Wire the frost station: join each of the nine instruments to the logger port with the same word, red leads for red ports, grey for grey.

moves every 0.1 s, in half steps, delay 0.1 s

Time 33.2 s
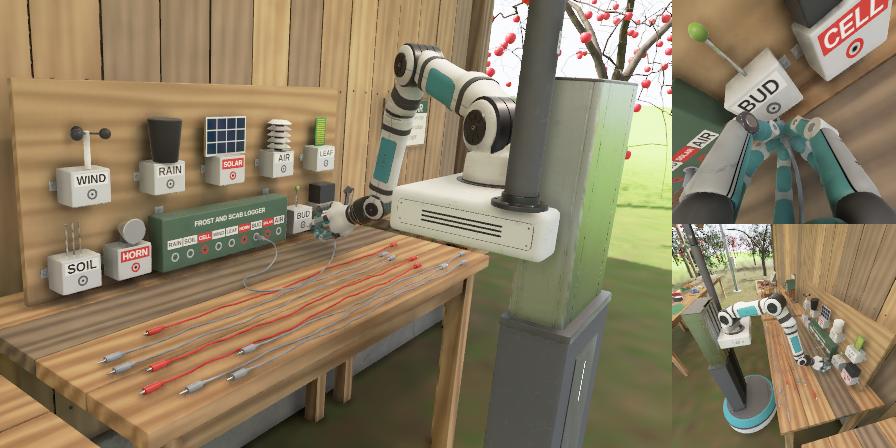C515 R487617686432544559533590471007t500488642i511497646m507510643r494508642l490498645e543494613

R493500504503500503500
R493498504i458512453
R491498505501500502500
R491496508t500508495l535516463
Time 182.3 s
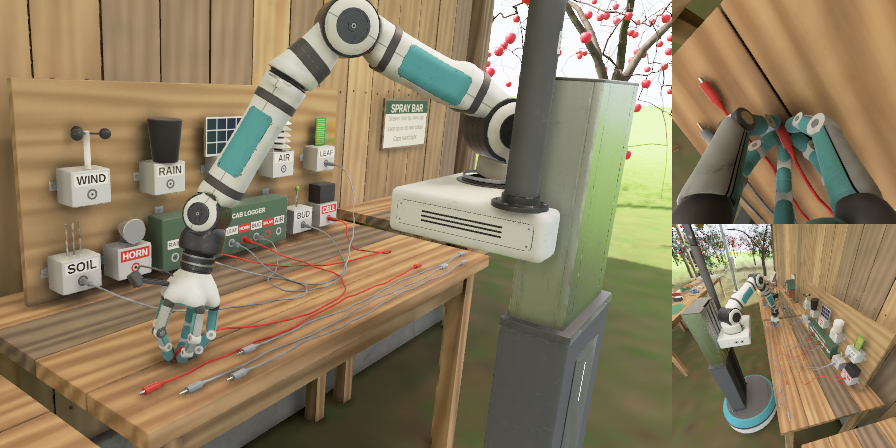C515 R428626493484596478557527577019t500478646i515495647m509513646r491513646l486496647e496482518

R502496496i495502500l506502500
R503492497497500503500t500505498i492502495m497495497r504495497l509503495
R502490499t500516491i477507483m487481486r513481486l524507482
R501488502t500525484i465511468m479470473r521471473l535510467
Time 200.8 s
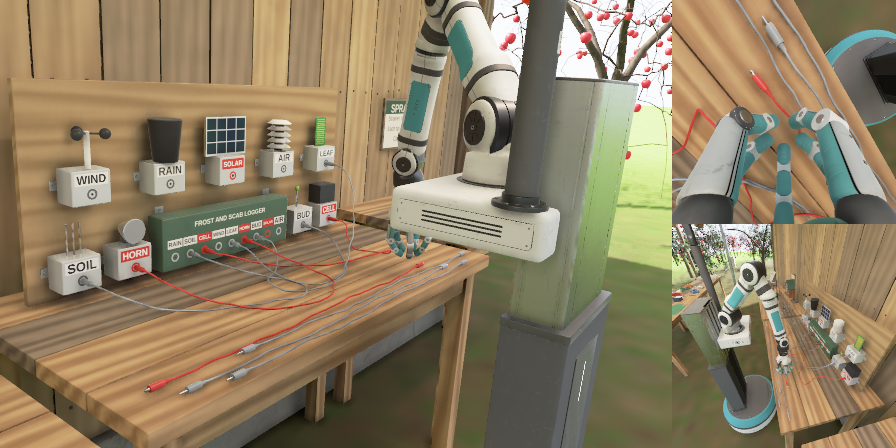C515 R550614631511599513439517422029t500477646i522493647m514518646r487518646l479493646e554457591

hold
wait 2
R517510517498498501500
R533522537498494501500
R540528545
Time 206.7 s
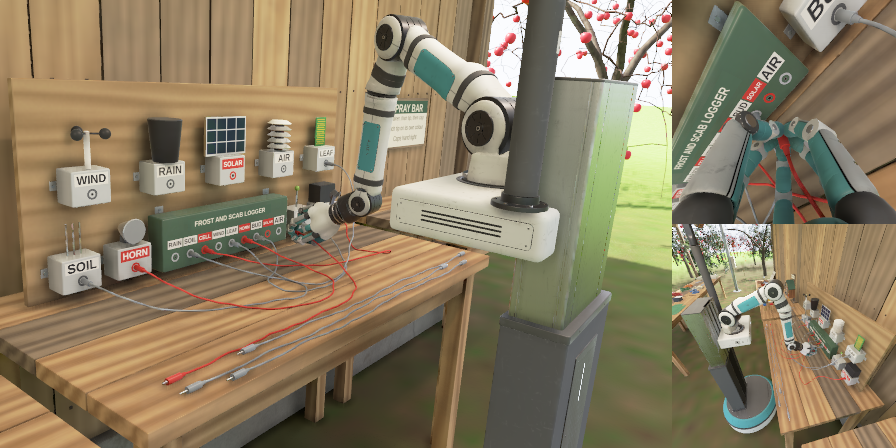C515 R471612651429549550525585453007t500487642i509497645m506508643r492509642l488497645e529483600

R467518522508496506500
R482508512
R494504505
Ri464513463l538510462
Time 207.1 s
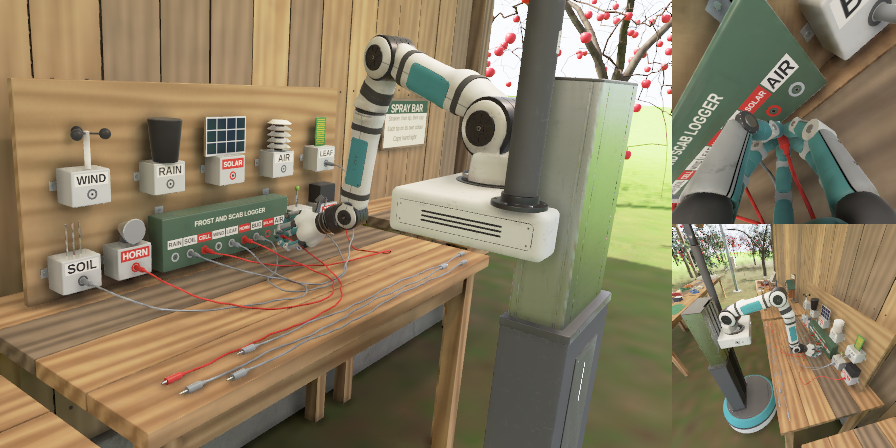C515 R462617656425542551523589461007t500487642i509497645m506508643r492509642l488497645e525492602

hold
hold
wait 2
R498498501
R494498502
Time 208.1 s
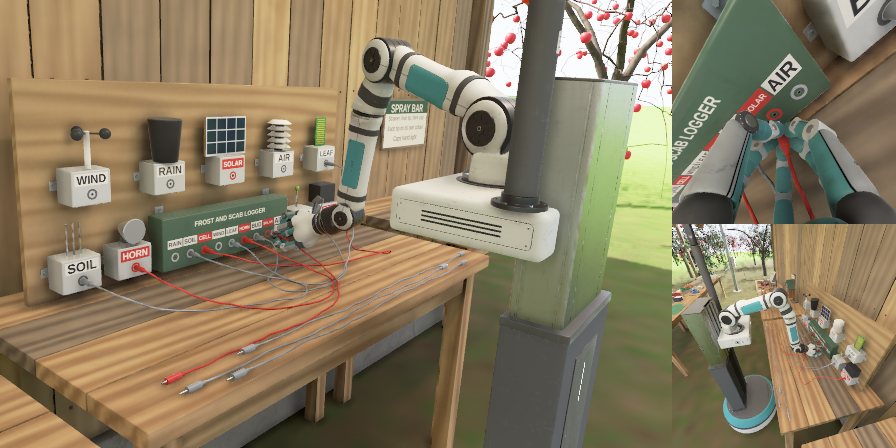C515 R460617657425542552523589461007t500487642i509498645m506508643r492509642l488497645e524493602

R491498505
R492498506
R492498506
R494498505
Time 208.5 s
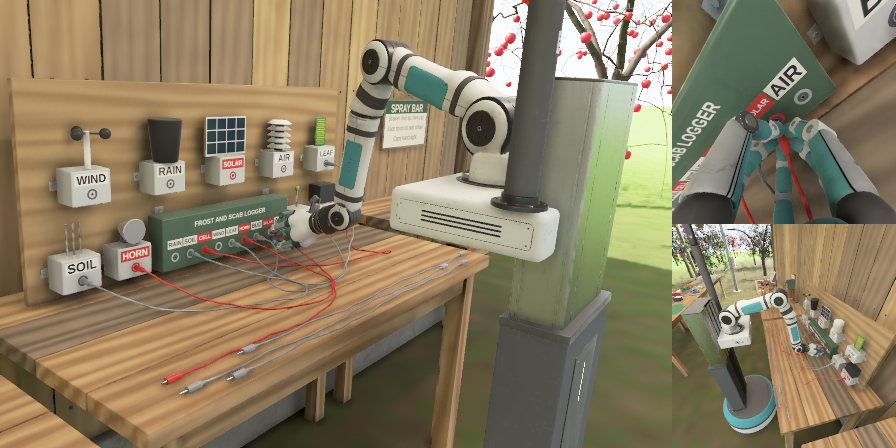C515 R458617659425541552523590462007t500487642i509498645m506508643r492509642l488497645e523494602

R494498505
R492498506
R491498508
R489498509
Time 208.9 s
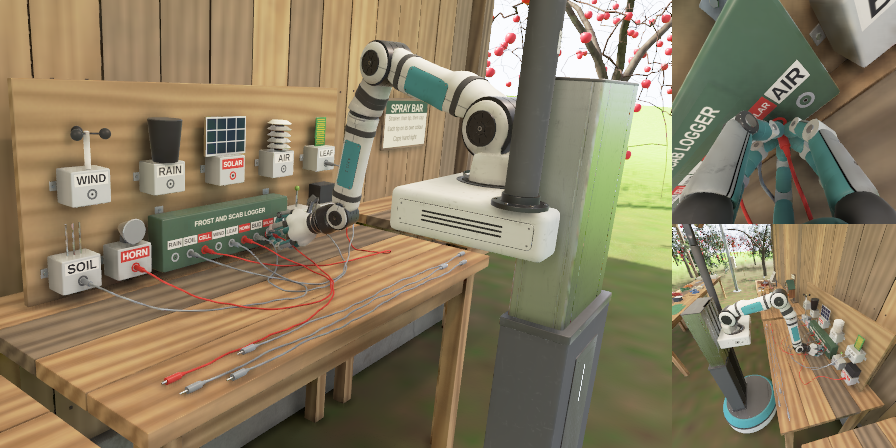C515 R457617660425541552523590462007t500488642i509498645m506508643r493509642l488497645e523495602

R486498511
R485498513
R483498514t500515491i464512463
R480498517t500518487i465510466m482473472r518474473l536509468
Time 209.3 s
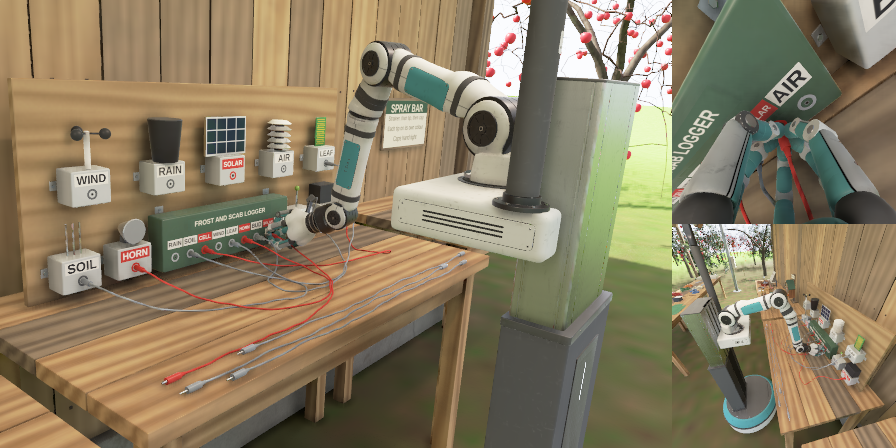C515 R456617660425541552523590462007t500488641i509499645m505509643r493510642l488498644e523495602

R482500515
R480500517
R477500519
R498500501
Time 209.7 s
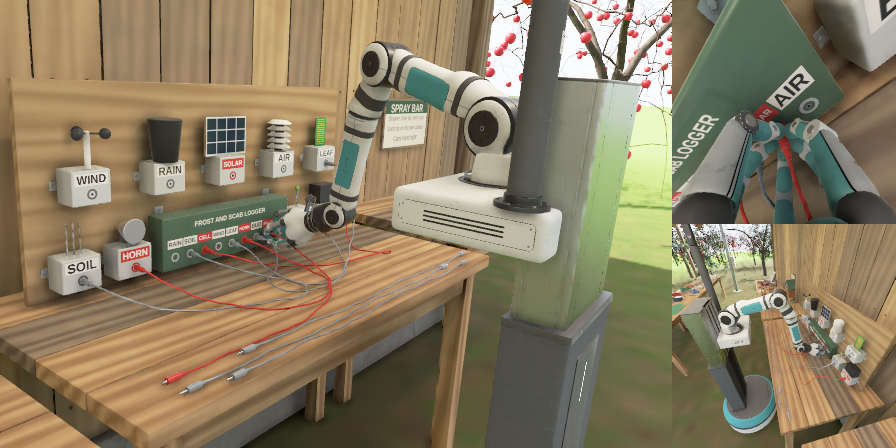C515 R455617661425541552523589461006t500489641i509499645m505509643r493510642l488499644e522496602

hold
hold
R497500503
hold
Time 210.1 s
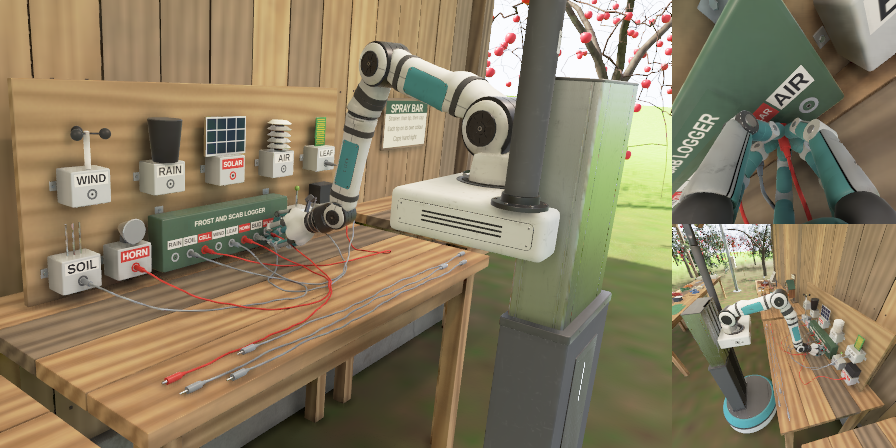C515 R455617661425541552522590462006t500489641i509499645m505509643r493510642l488499644e522495602

hold
R502498499
hold
hold
hold
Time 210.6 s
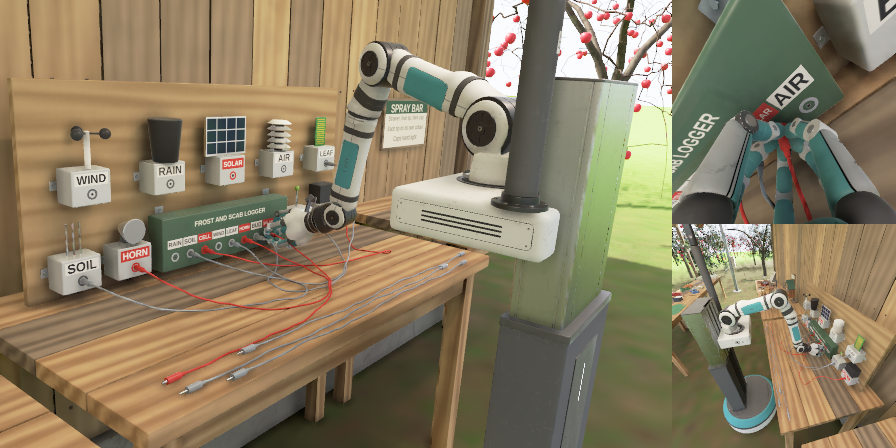C515 R455617661425541552522590462006t500489641i509499645m505509643r493510642l488499644e522495602

Rt500511493i476506482m488482485r512483486l524506483
R500500500t500502499i495501498m498497498r502497498l505501498
Rt500499500i500501500m500501500r500501500l499500500
R500500503i501500500
Rt500500499r500500499
Rt500499500i500500499m500500499r500500499l500500499
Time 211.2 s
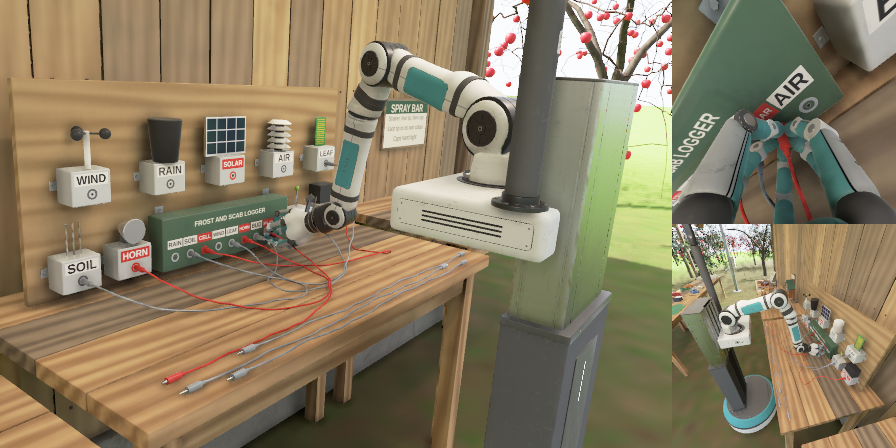C515 R455617661425541552522590462011t500487641i511498646m506511644r492512644l485498645e522495602

Rt500498500i501500499m501501499r499501499l499499499
Rt500498500
Rt500498500
R502498499l500499500
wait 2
R503498497
Rt500499501
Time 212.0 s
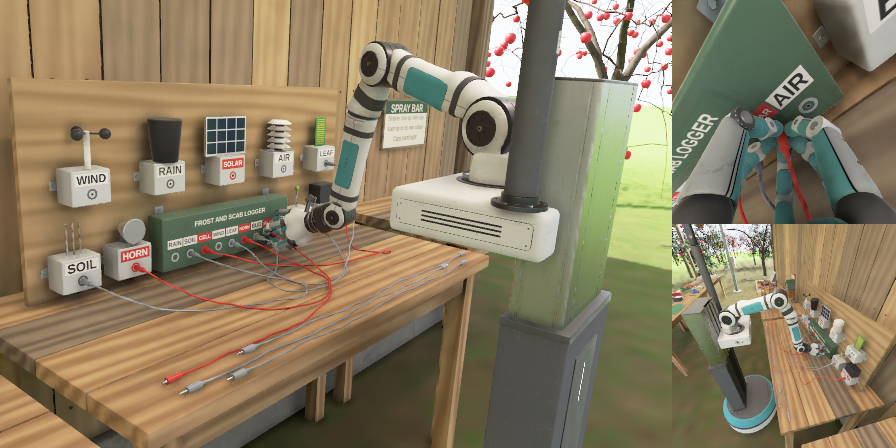C515 R455617661425541552523590462014t500484641i512498645m507512643r491513643l484497645e522495602

R511496494t500500501
R527492480t500502500
R546482465496502498500t500501501i502499500m502502501r499501501l498499501
R557468456489504493500t500500501i503498501m503503502
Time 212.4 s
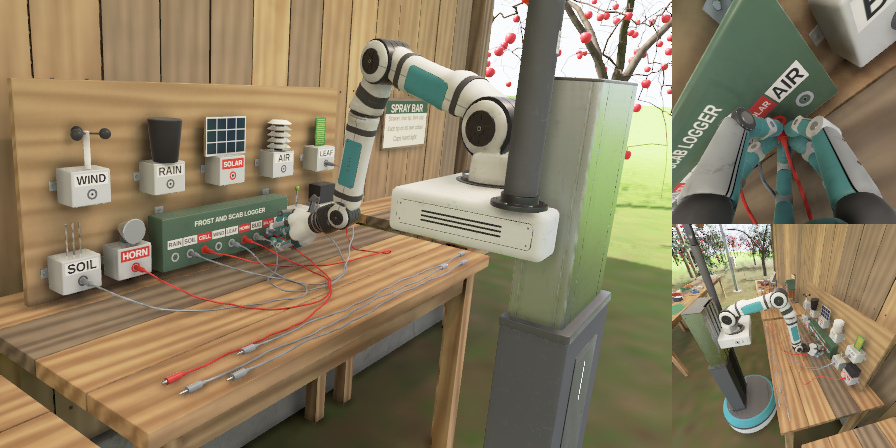C515 R459616658425542552523589461014t500485642i512498645m507512643r491513643l484497645e523494602

R564454452483508488500t500496503i507497501m504504502r497503502l495497501
R573436450479510487500t500495503i508496501m504505502r497504503l496497501
R584428457476514486500t500494503r497504503l496497501
R601440471473522483500i504498501
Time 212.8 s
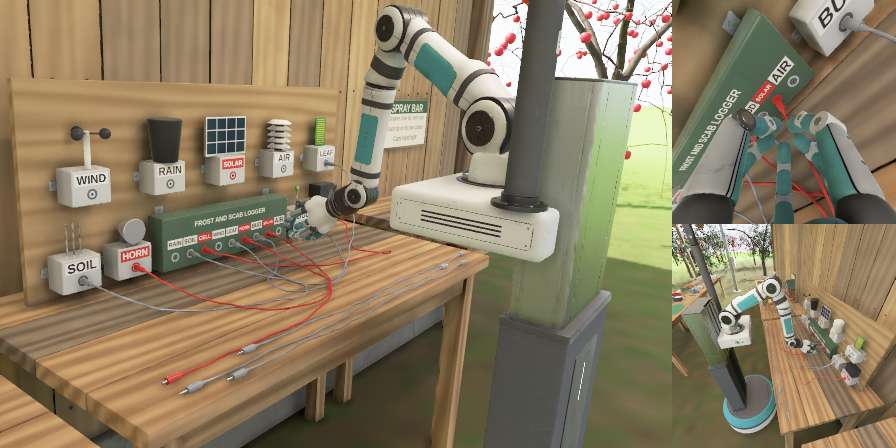C515 R474605647432554550527581448024t500481645i519495646m511517645r488516645l480494646e530476596

R613460486470530483500t500497501
R620474497470534483500m501500501
R623484504472536485500
R624490509472540485500
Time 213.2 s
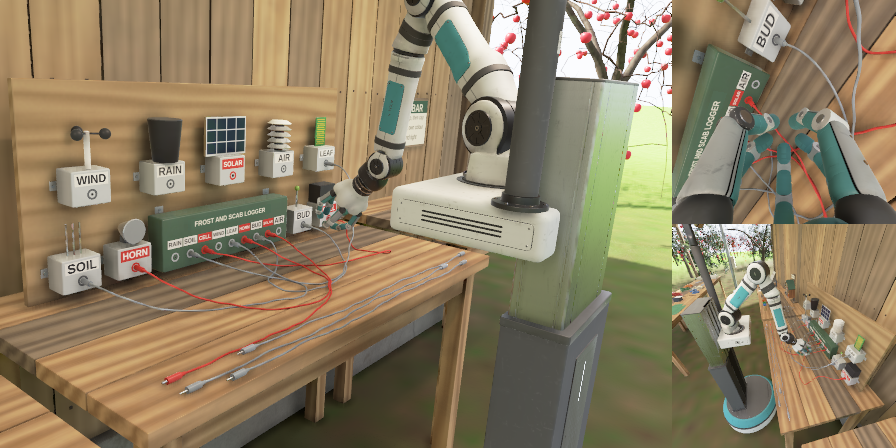C515 R499598644451572550521565427029t500477646i522493646m513519646r487518646l478493646e543457587

R625494510472542485500
R624498512473542486500
R624500514474544488500
R625504516474546488500
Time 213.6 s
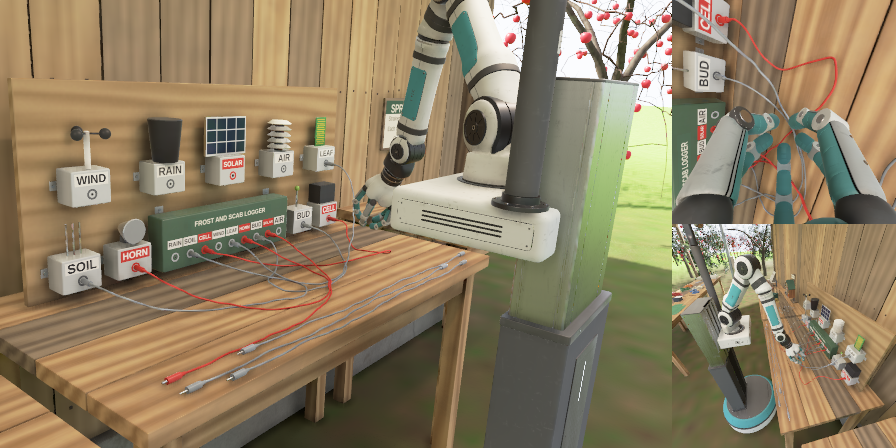C515 R526598646473585545502547412029t500477646i522493646m513518647r487518646l478493646e555450583

R616504518477544488500
R595504517481536490500
R577504517484530493500
R574506517485528492500
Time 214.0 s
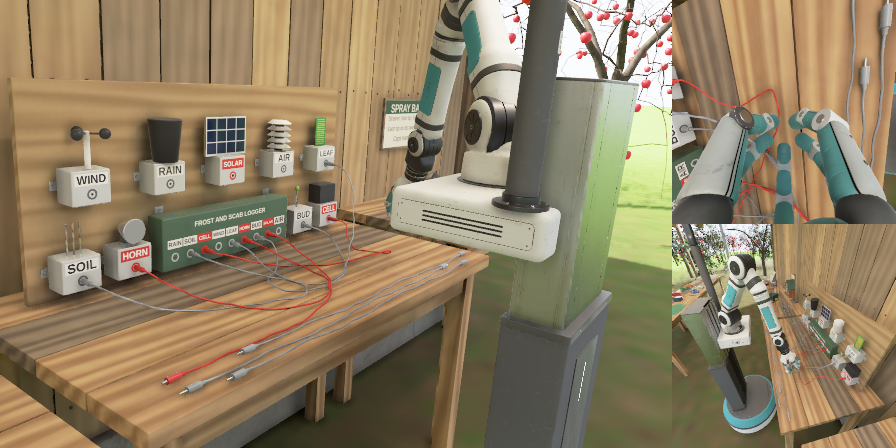C515 R549599649491593536478533408029t500477646i522493646m513518647r487518646l478493646e563449583

R586510522482534491500
R602516530481542490500
R606526534482540491500
R599532538485534492500
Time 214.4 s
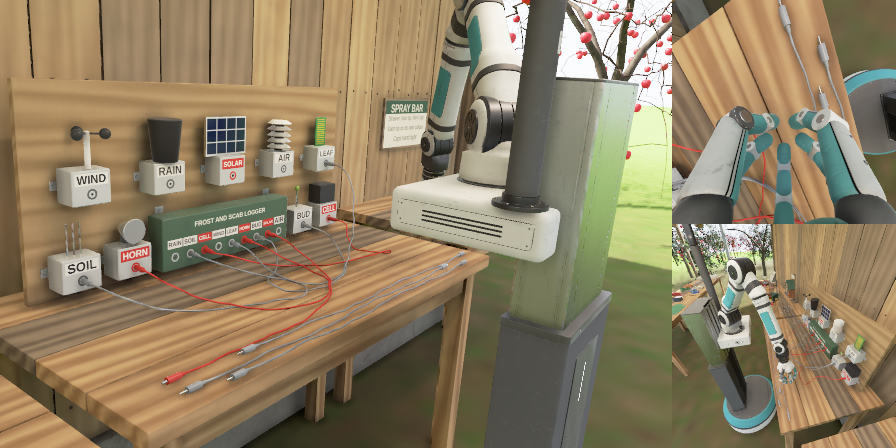C515 R568603653505597523455523414029t500477646i522493646m513518647r487518646l478493646e568452589

R582536536491528495500
R562536534496520495500
R543532527500512497500
R527524520502506499500
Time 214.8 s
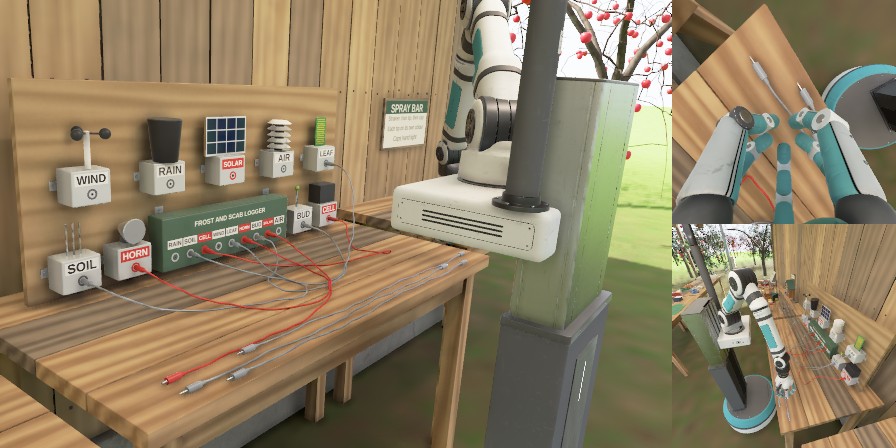C515 R585611661511598515441519422029t500477646i522493646m513518647r487518646l478493646e575461599

R515514511
R505506506
R501500502500500500500
hold
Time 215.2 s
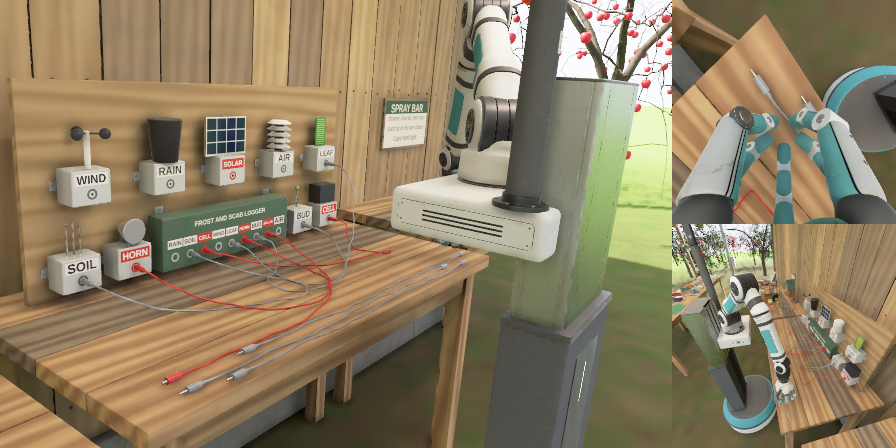C515 R588614663512598515439519423029t500477646i522493646m513518647r487518646l478493646e577465602

hold
hold
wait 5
R513510515
R528522537500502500500
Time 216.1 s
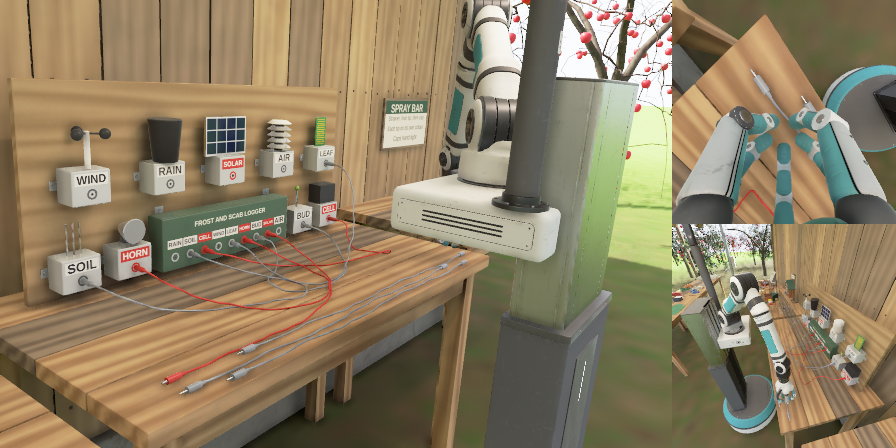C515 R588615664512598515439519423029t500477646i522493646m513518647r487518646l478493646e577465602

R536528543
R534528542
R524526529
R514524517
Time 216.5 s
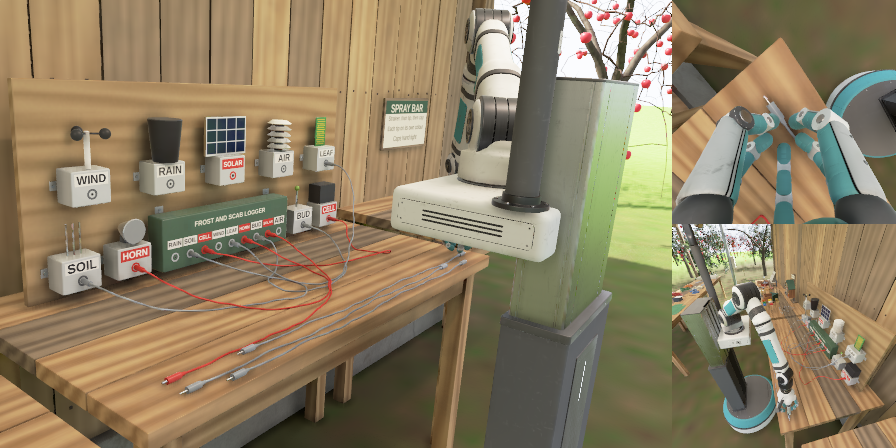C515 R595621673512598515439519423029t500477646i522493646m513518647r487518646l478493646e581473608

R505520506
R503516500
R502510499
R500508497t500499501
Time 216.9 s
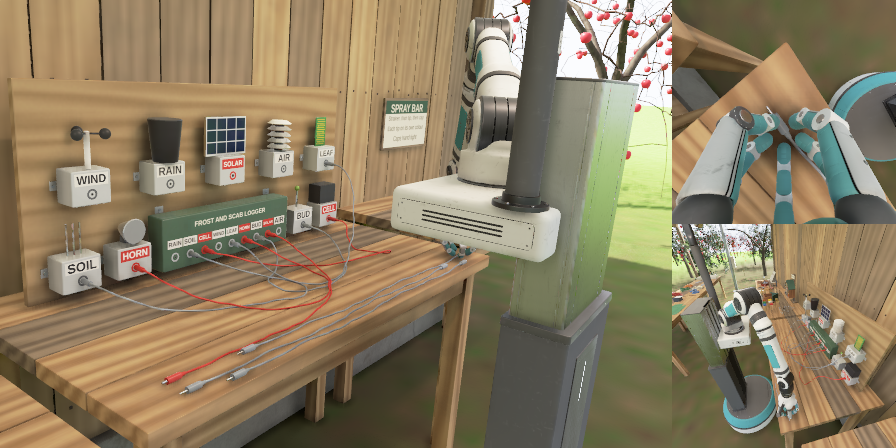C515 R596625675512598515439519423028t500478646i522493646m513518647r487518646l478493646e582478611

R502508499
R503506500
R507508502500500500500t500497502
R508508504502500499500t500497502i498500500m499498500r501499500l501500500
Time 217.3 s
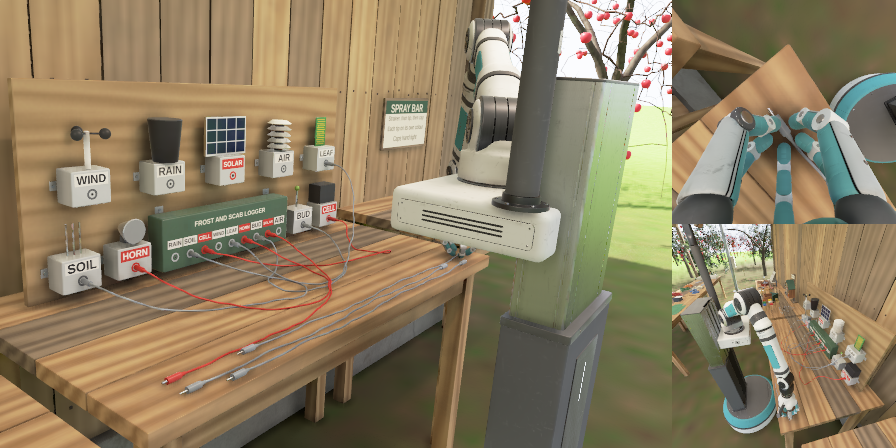C515 R597625676512598516439520423027t500481645i522493646m513518647r487518646l478493646e582478611

R508510504503502495500t500500502i495501500m497496500r503496500l504501500
R508510504505502493500t500498501m497496500
R508506506508500494500i495502500m497496500r502497500l504502500
R508506506509500492500i495502500m499499500r499501500l504502500
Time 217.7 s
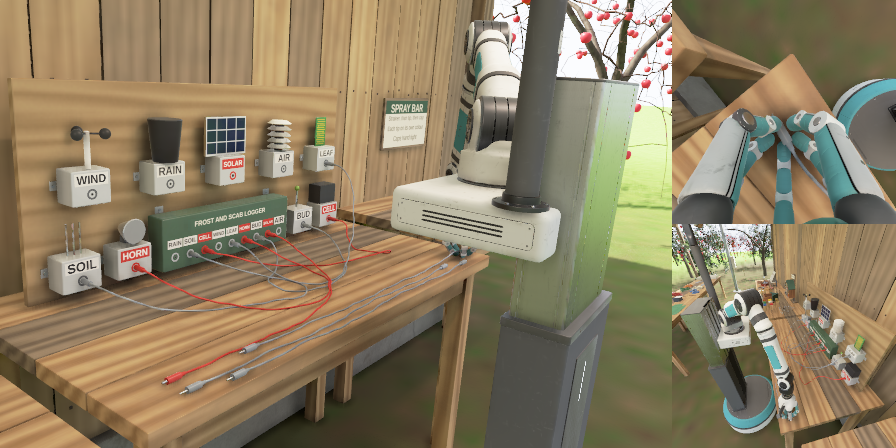C515 R598626677516597519439525425021t500480646i518494647m510514646r490514646l481494646e582479612

R507506505511500491500i495502500m501501501l504501500
R503504503511500491500i495502500r499502501l505501500
R503502503509500495500i495502500m502503501r499503502l505501500
R501498502506500498500i494502500l505502500
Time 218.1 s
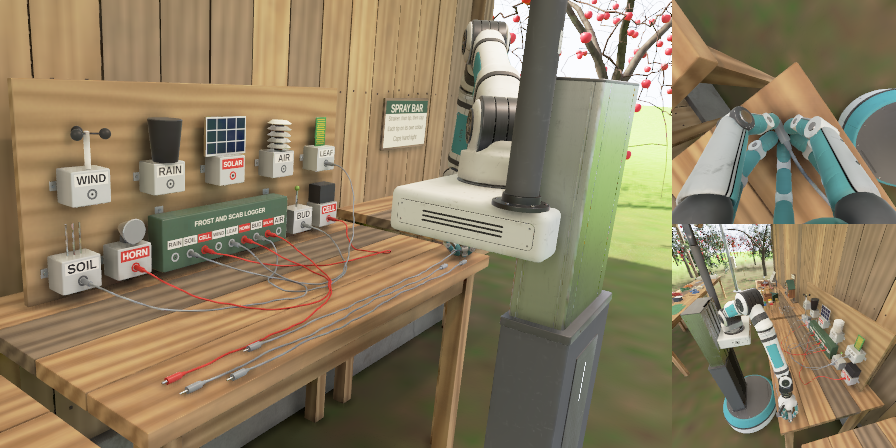C515 R599626679522594526441534427021t500477647i513496647m510512645r490514645l486495647e581479612

R501494502503500497500t500505498i492502495m496496498r502496498l507503496
R501492502t500517491i476507482m487482486r512483487l522507483
R500488500t500526484i465511467m479471473r520472474l534511469
R500484497t500523483i462512462m479471469r521472470l538512463
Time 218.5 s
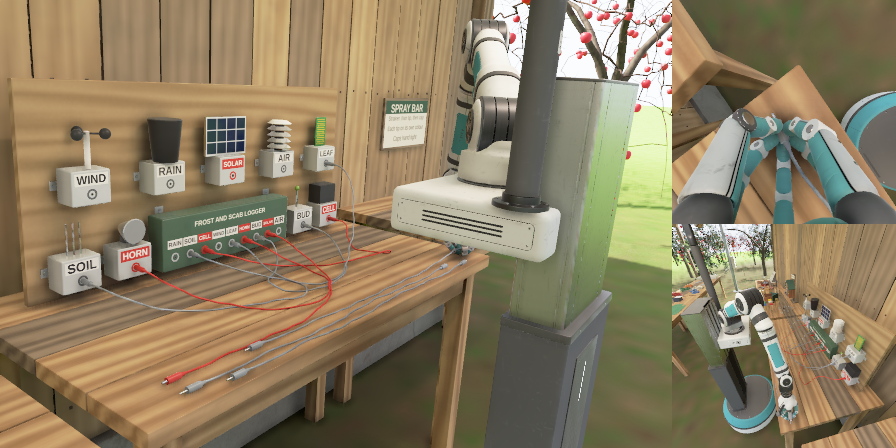C515 R600625679523593528441536427011t500485643i510497646m508510644r491511644l488496646e581479611

R500480497t500518487m480474471r521474472
R500478497t500515489i464512465m480475472r520475473l538510464
R499470496t500515490l536510466
R498464494
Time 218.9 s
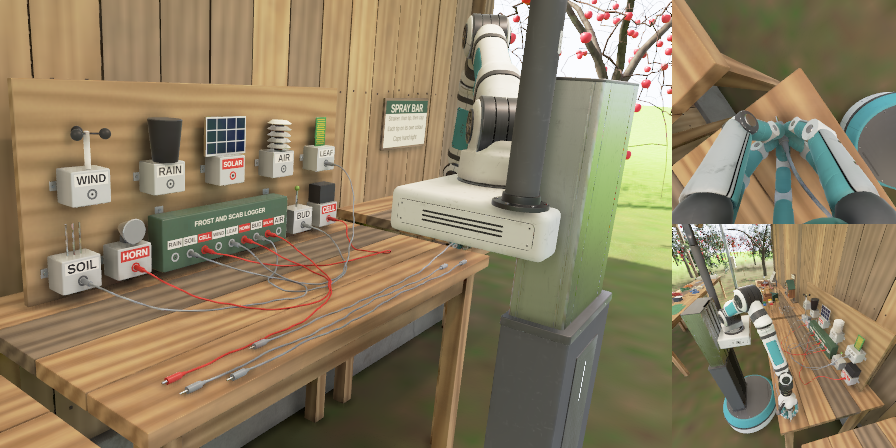C515 R600621679523593528441536427007t500488641i509497646m507508643r492509643l488497645e581476610

R498474494
hold
R500498497
hold
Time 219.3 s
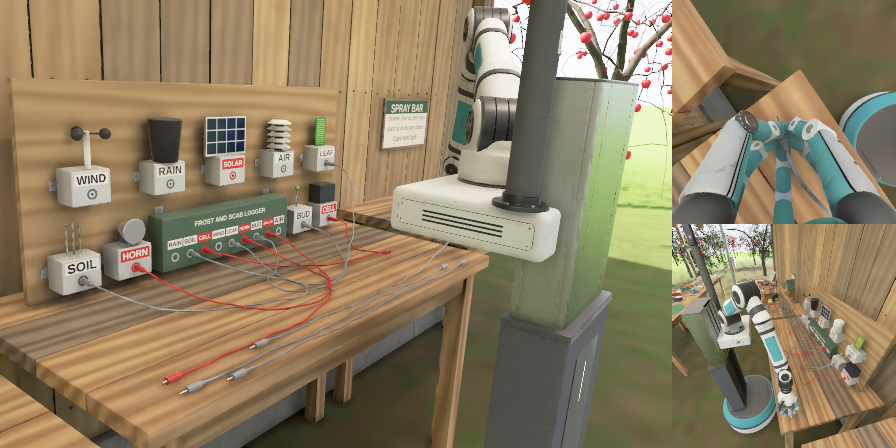C515 R599617679523593528441536427007t500488641i509497646m507508643r492509643l488497645e580472607

Rt500515490i464512464r521476473l537509465
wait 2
R481474487502496499500m479476473l537509466
R460450476502490499500
R433442462501484494500
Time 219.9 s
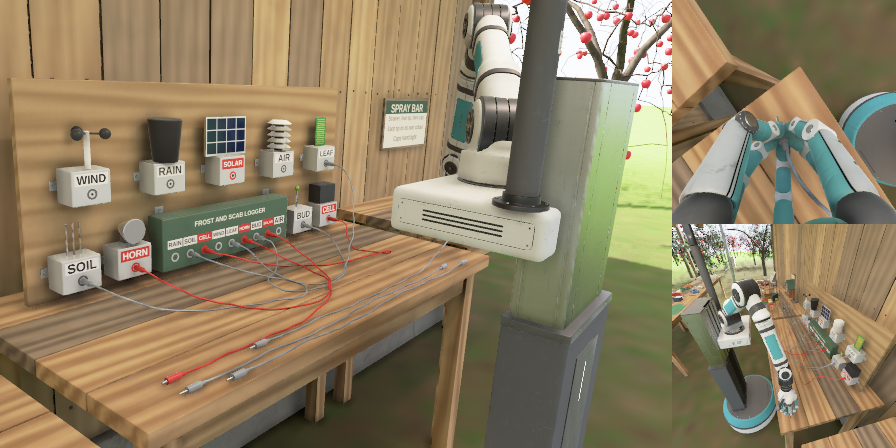C515 R597614677523593529443537426007t500488641i509497646m507508643r492509643l488497645e579470606

R411452449497478490500
R397464442494470484500
R394474437495464481500t500514491i464513463l537509465
R392482436498462478500
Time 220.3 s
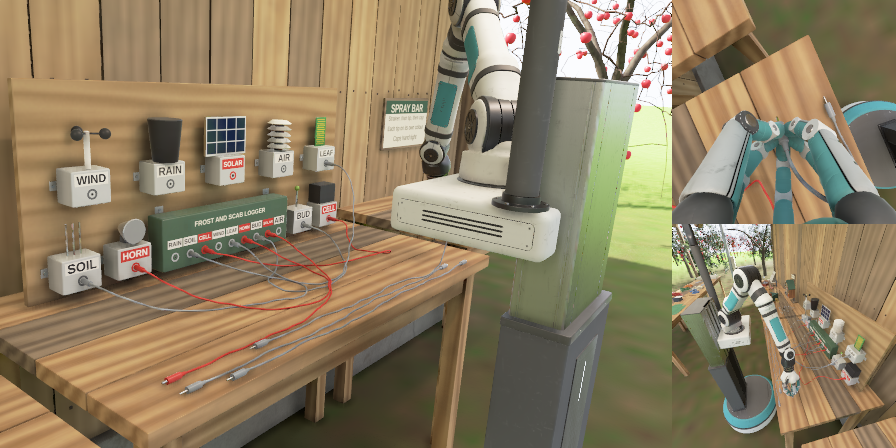C515 R577604667526591531462539416007t500488641i509497646m506508643r492509643l488497645e568460597

R392486436499460477500
R391490434502456477500t500518487i463511465m480474472r520474473l537511466
R393492433505454481500
R393496433507454484500
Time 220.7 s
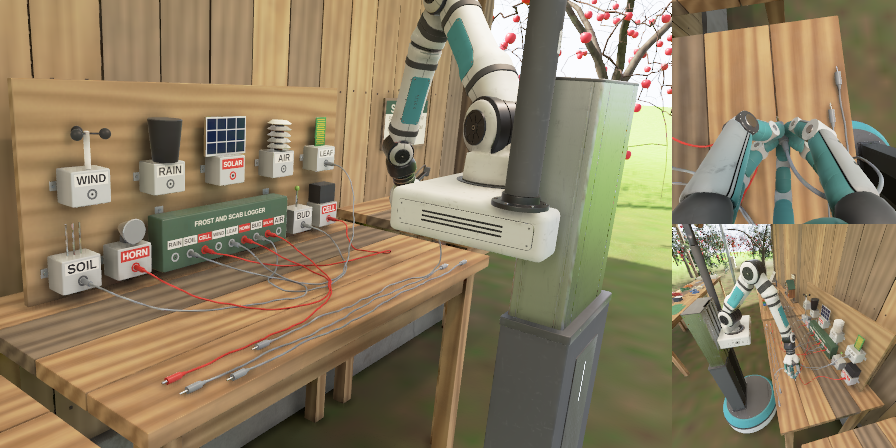C515 R553601653530586541498543410006t500488641i509497646m506508643r492509643l488497645e553455589

R394498435511452485500
R395500433513452487500
R395502433514452491500
R395504436513450497500
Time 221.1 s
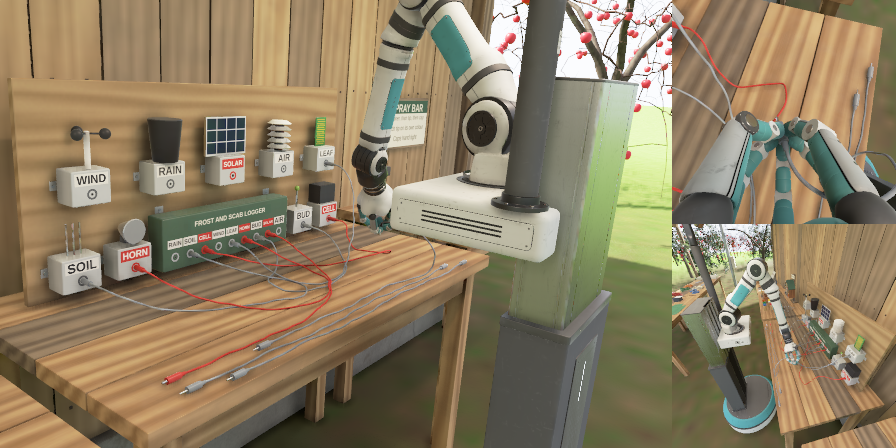C515 R529601639521579557534549420006t500488641i509497646m507508643r492509643l488497645e538455580

R395504439514452501500
R395504442514454504500
R395506442512454508500
R393508446511456514500
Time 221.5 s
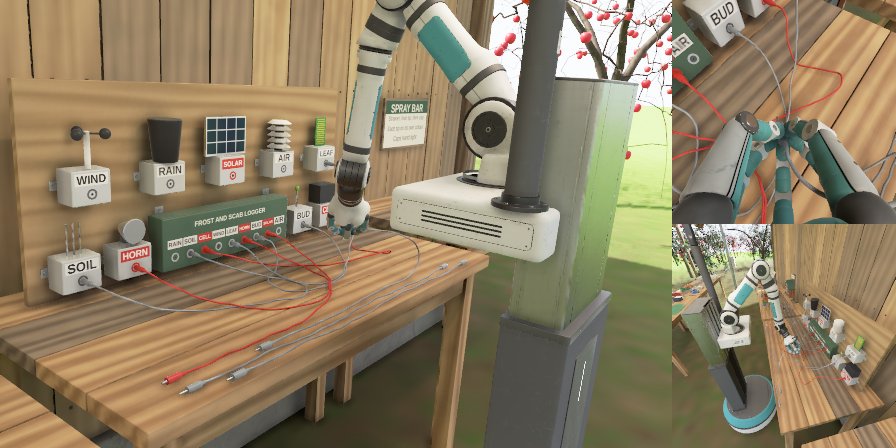C515 R504602626498572569559557443006t500488641i509497646m507508643r492509643l488497645e525457571

R392510452510460518500
R389512457508464522500
R388516463505466525500
R386520469503468526500
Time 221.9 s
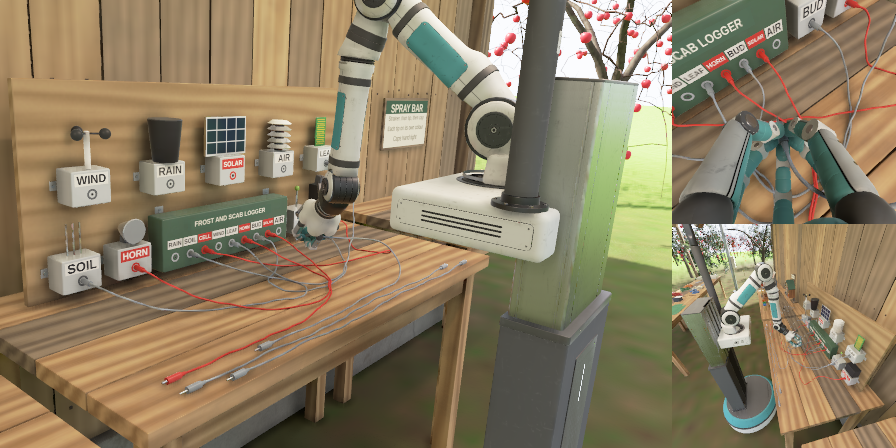C515 R478604615468565569564569466006t500488641i509497646m507508643r492509643l488497645e515463565

R386522478503470529500
R389526491500476528500
R393530503500482526500
R408530517503490519500
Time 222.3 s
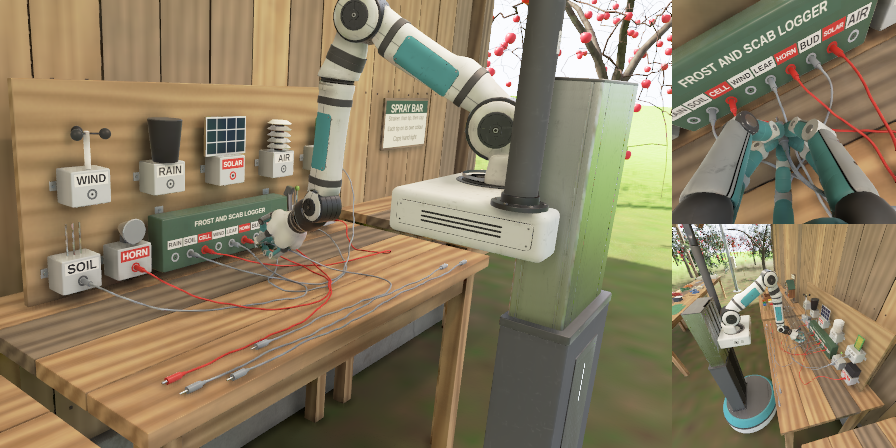C515 R452610611443555562555581479006t500488641i509497646m507508643r492509643l488497645e506474565

R425528526501496514500
R448522528502498512500
R468516524504500507500
R486508517
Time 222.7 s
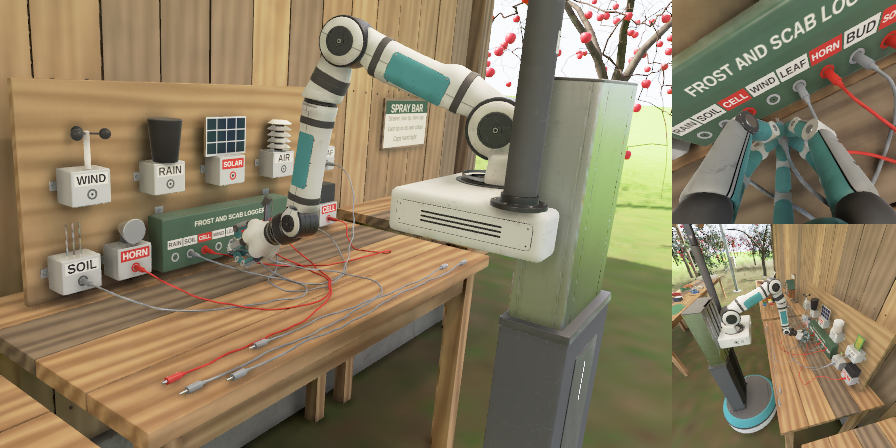C515 R437616615436548560548586483006t500488641i509497646m507508643r492509643l488497645e500486567

R495502509
hold
hold
hold
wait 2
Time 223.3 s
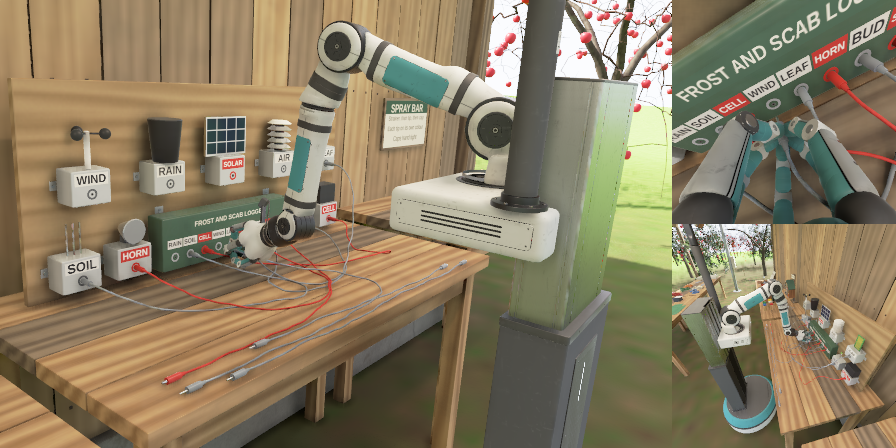C515 R435616616436547561547587483006t500488641i509497646m507508643r492509643l488497645e499489568

hold
hold
R504498502
hold
R504498502
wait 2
R501498502
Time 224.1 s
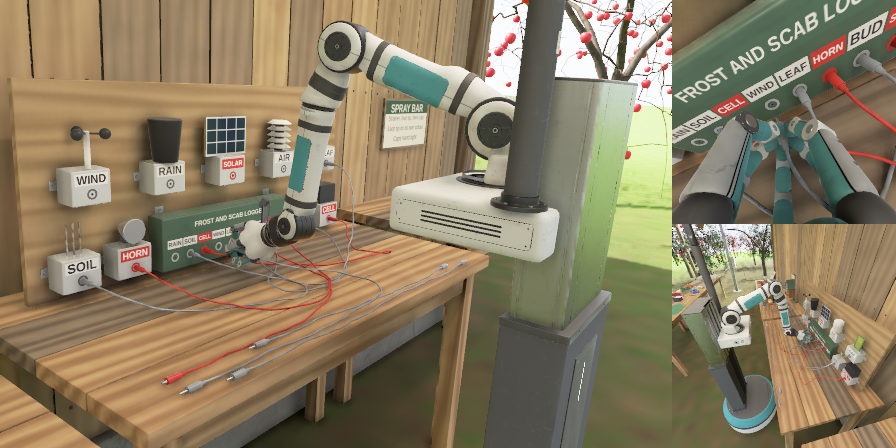C515 R435616617436547561547587483006t500488641i509497646m507508643r492509643l488497645e499489568

R498498504
R495498507
R494498508500500503500
R494498508
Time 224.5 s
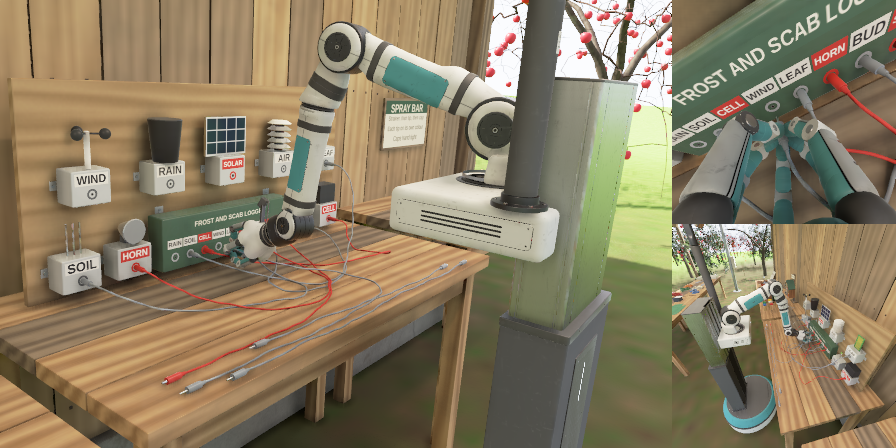C515 R434617618436547561547587483006t500488641i509497646m507508643r492509643l488497645e499489569

R492498506
R492498506
R495498507
R494498508
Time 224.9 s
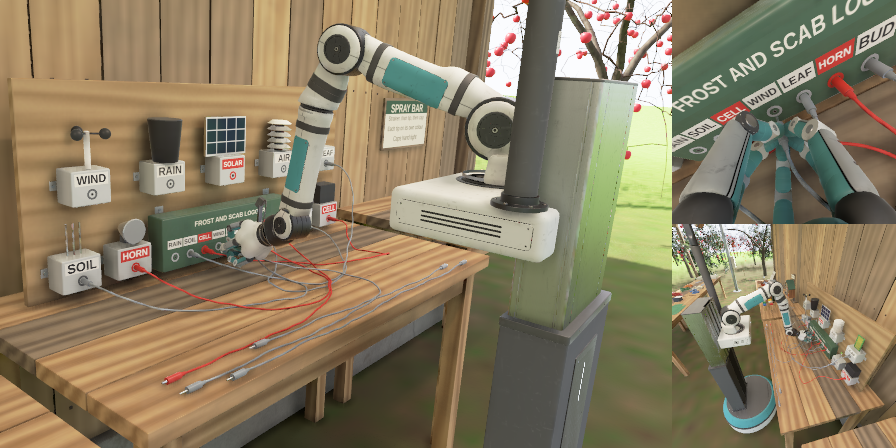C515 R432617619435546561546587483006t500488641i509497646m507508643r492509643l488497645e499490569

R494498508
R494498508
R494498508
R494498508
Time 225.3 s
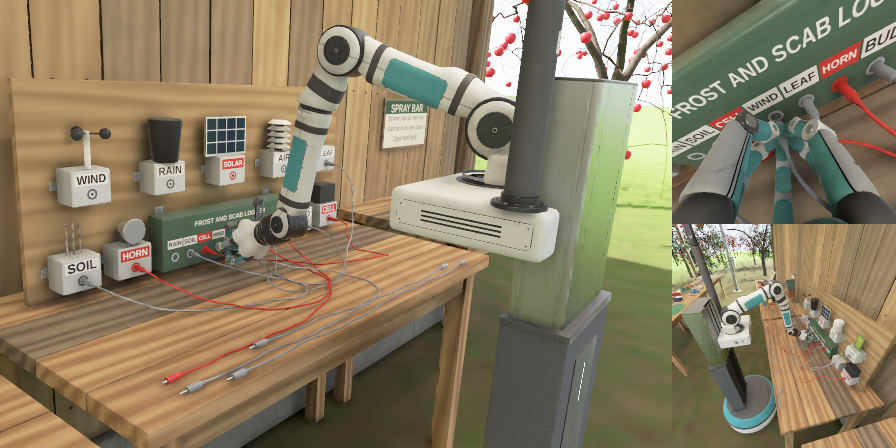C515 R430617621435546561546587483006t500488641i509497646m507508643r492509643l488497645e499490570

R494498508
R492498509
R489498512
R487498513
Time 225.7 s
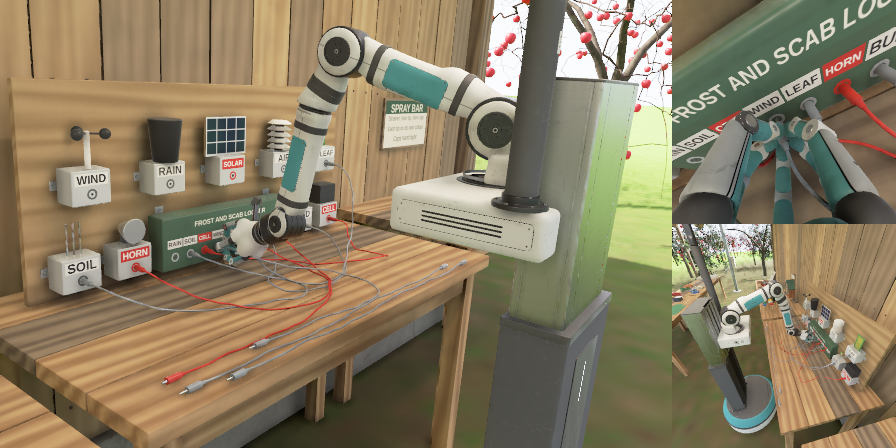C515 R429617622435546561546587483006t500489641i509497646m507508643r492509643l488498645e499491570

R489498512
R485498513
R482496515
R478496518
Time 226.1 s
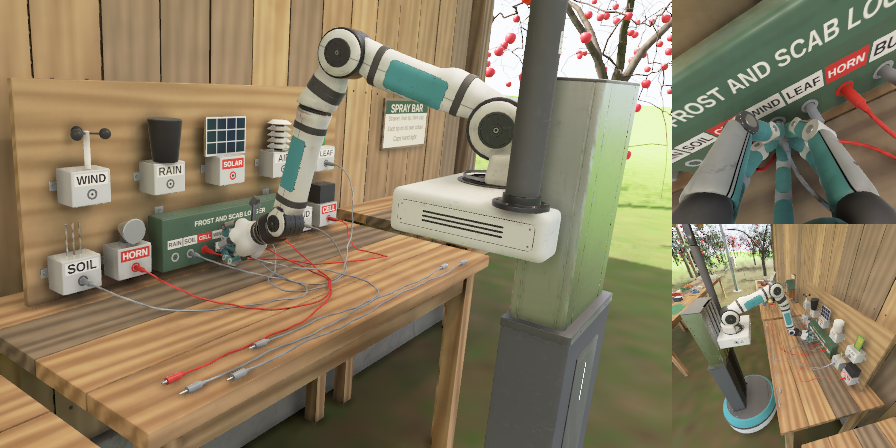C515 R428617622435546561546587483006t500489641i509498645m507508643r492510643l488498645e498492570

R478496521
R501500502500500500500
R501498502
hold
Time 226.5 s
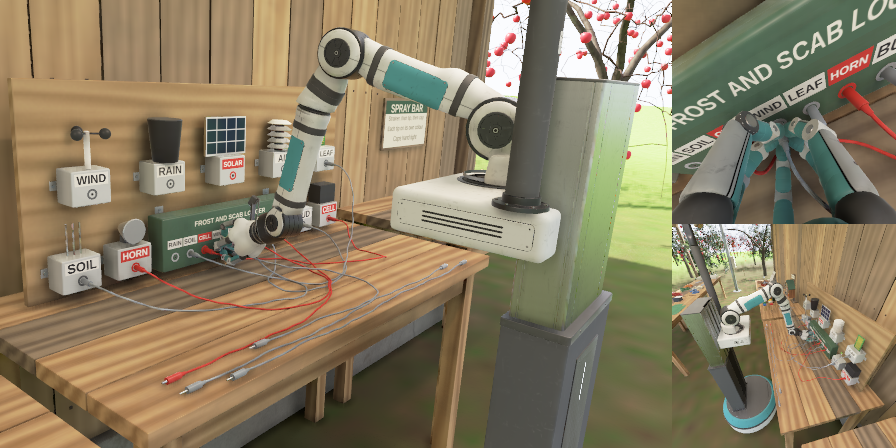C515 R428617623435546561547587483006t500489641i509497645m506508643r492509643l488498645e498492570

hold
R498498504
hold
R498498504501500502500
Rt500514491i469510472m483478478r517478478l532508473
R500496503t500502499i487504489m493492492r508491492l515503489
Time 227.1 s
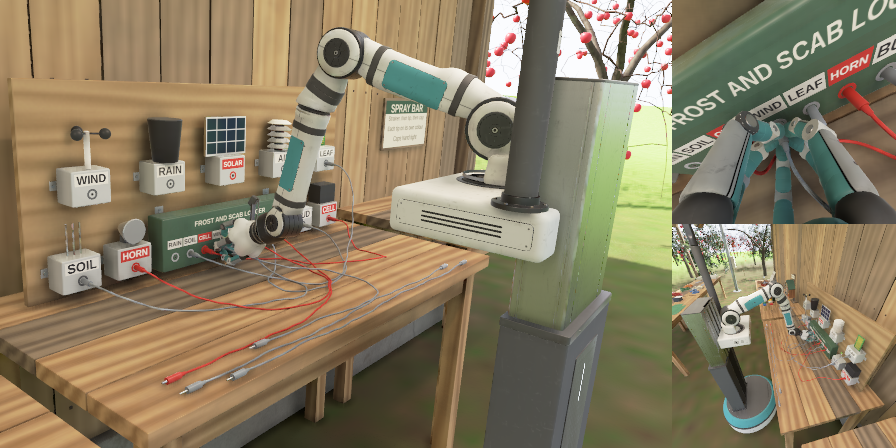C515 R428617623435546561546587483006t500489641i509497645m506508643r492509643l488498645e498492570

R501496502t500491505i507497500m504506502r498505502l496497500
Rt500488505i513496501m507510503r495509503l490495501
Rt500488506i514495502m508512504r494510504l489495502
R506498501t500494503i510497502m505508503r494509503
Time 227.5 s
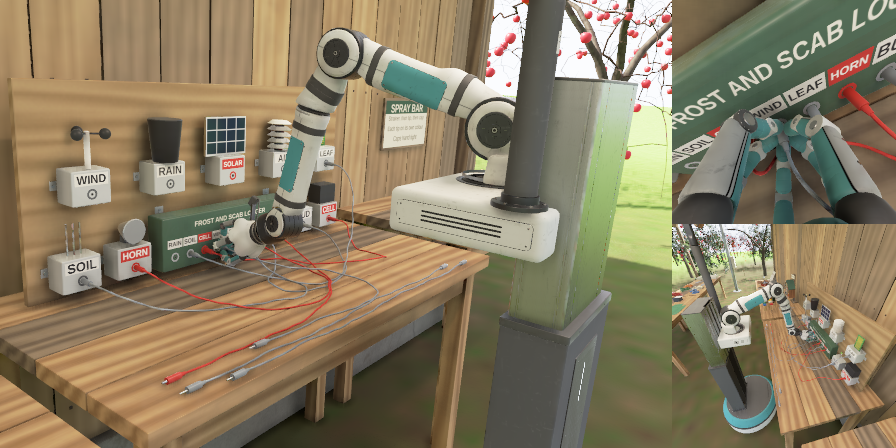C515 R427617623435546561546587484017t500482645i514495645m509512644r490513644l484496645e498492570

R520492486i503499501m502503501r496506502l496499501
R538486471t500496501r498504501
R556474458496498493500t500499500m499499500l500501500
R569458451492494484500t500501499r501499500l501500500
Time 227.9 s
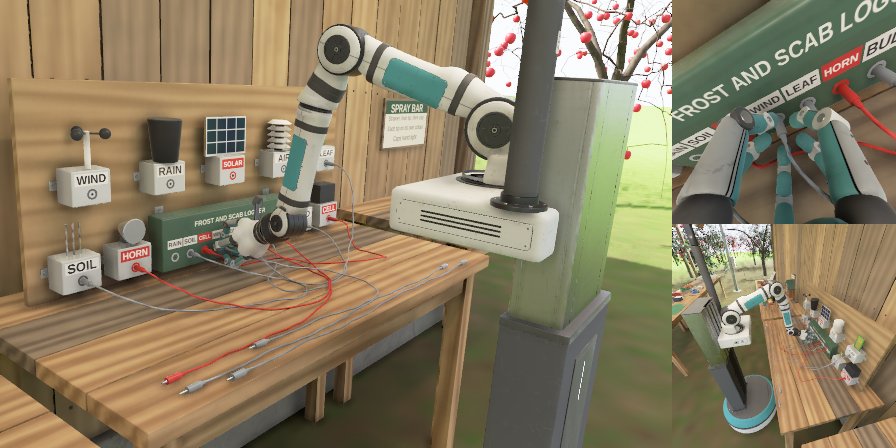C515 R431615620435546561546587484033t500476647i523493647m514519647r485522647l477492647e499489569

R570438440489488478500r502497500l501500500
R568426428490484475500r502497499l501500500
R553434407490476472500
R535454385489468468500
